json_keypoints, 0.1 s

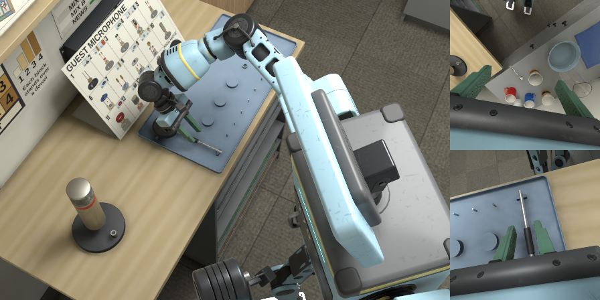R 265 -494 54, -48 42 -77, 66 75 0, 31. L 336 144 454, 0 0 -100, 0 100 0, 110. Base. Camera 388 359 1464, -12 -48 -87, -97 24 1
{"right": {"points": [323.1, -544.8, 145.8, 248.0, -513.3, 54.1, 281.8, -474.8, 53.8]}, "left": {"points": [336.4, 144.1, 573.8, 336.4, 208.9, 453.7, 336.4, 78.9, 453.9]}, "base": [0.0, 0.0, 0.000]}

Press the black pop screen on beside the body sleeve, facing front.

{"right": {"points": [322.9, -544.7, 123.0, 247.9, -513.2, 31.1, 281.8, -474.8, 30.9]}, "left": {"points": [336.3, 144.0, 574.2, 336.3, 208.8, 454.1, 336.3, 78.8, 454.3]}, "base": [0.1, 0.0, 0.000]}
